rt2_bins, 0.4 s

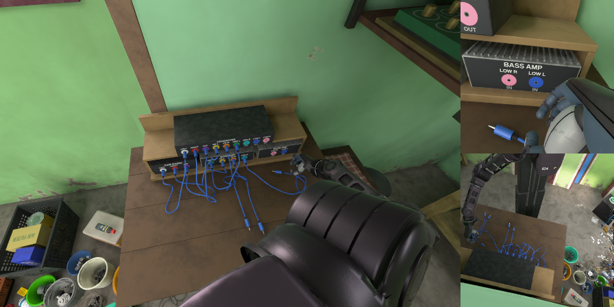R 281 -520 43, 39 38 -84, 66 -75 -3, 10, tips 14 23 90, 14 56 91, 5 37 62, -8 34 56, -18 33 50. Base. Head -41 54. Camera 104 -52 744, 45 -38 -81, -65 -76 0

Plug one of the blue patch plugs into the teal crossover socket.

0 127 128 123 125 126 132 221 128 128 128 128 128 128 128 128 128 128 128 128 128 128 128 128 128 128 128 128
